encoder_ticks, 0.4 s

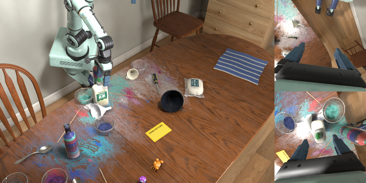R joints 31 -4 -21 105 -17 61 -75, 127 -526 190, -12 -6 -99, -47 88 1, 76. L joints -55 24 -8 57 -17 107 41, 296 -25 428, 0 0 -100, 0 100 0, 94. Torso joints 282. Camera 272 -1636 1137, 3 73 -68, 100 -2 2
2400,1998,1807,3238,1860,2738,1197,76,1426,2320,1952,2698,1853,3269,2517,94,282

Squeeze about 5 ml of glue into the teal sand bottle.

2325,2135,1895,3245,1536,2866,1553,76,1426,2320,1952,2698,1853,3269,2517,94,282
